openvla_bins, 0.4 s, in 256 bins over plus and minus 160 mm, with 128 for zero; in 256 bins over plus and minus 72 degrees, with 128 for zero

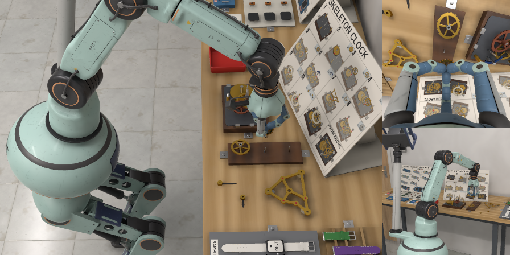R 195 3 1612, 9 64 76, 35 -74 58, 3, tips 0 -9 133, 8 5 133, -9 5 132. Base. Camera 1315, -4 -66 -75

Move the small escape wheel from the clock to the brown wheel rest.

129 144 141 128 128 128 0 128 128 128 128 128 128 128 128 128 128 128 128
